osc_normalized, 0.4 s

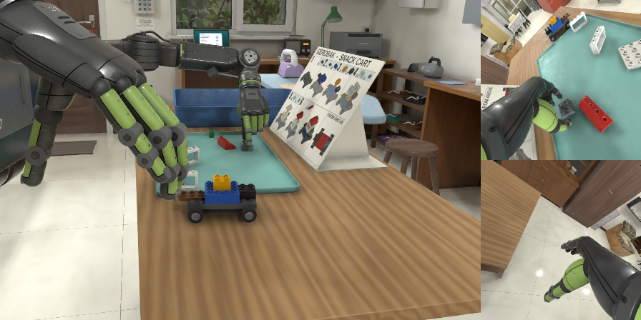R 402 -422 1046, 1 0 -100, 100 0 1, 96, tips 15 -12 123, 21 106 124, 4 106 125, -13 107 122, -28 104 102. L 498 468 835, 0 0 -100, -20 98 0, 30, tips 15 -15 124, 15 -78 126, 6 -43 74, -10 -40 66, -21 -39 60. Base. Camera 528 -783 1180, -4 95 -31, 100 4 2

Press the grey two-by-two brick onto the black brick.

[0.000, 0.000, 0.000, 0.000, 0.000, 0.000, -1.00, 0.000, 0.000, 0.000, 0.000, 0.000, 0.000, 0.000, 0.000, 0.000, 0.000, 0.000, 0.000, 0.000, 0.000, 0.000, -0.002, -0.001, -0.054, 0.000, 0.000, 0.000, 0.54, 0.006, -0.020, 0.000, 0.000, 0.037, 0.000, 0.000, 0.000, 0.000, 0.000, 0.000, 0.000, 0.000, 0.000, 0.000, 0.000, 0.000, 0.000]
